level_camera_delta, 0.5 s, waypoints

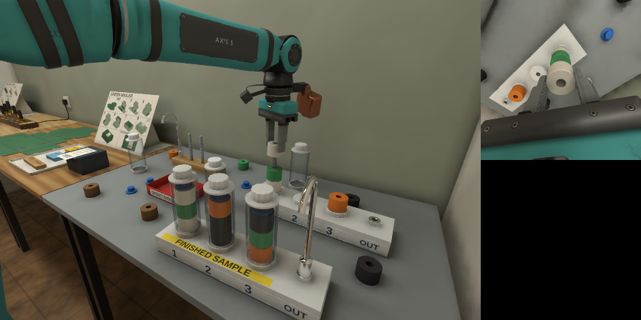R 94 203 616, 0 100 0, -46 0 89, 41. Camera 396, 0 37 93, 100 1 0

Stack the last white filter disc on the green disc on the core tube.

R500540501500500500490
